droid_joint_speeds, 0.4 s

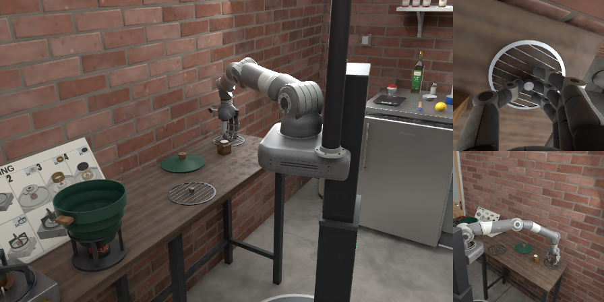R joints 43 81 -26 37 5 74 16, 534 -610 31, -1 -7 -100, -8 -99 7, 18, tips 0 -21 177, 30 17 178, 0 20 179, -30 17 178. Torso joints 904. Camera -157 1295 762, 32 -87 -37, -94 -34 -2

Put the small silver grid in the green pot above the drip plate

[0.00, 0.00, 0.00, 0.01, 0.00, 0.00, 0.00, 0.99, 0.000, 0.023, -0.006, 0.000, -0.016, -0.005, 0.000, -0.017, -0.006, 0.000, -0.014, -0.005, 0.000]
